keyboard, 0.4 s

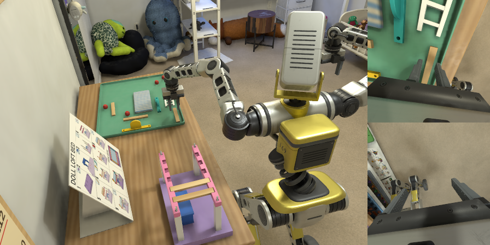R 627 693 1243, 0 100 0, 97 0 22, 110. L -119 870 1309, -2 100 0, 98 2 18, 32. Base. Camera 913, -5 60 80, 100 8 0

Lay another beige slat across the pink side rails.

L> a1 w1
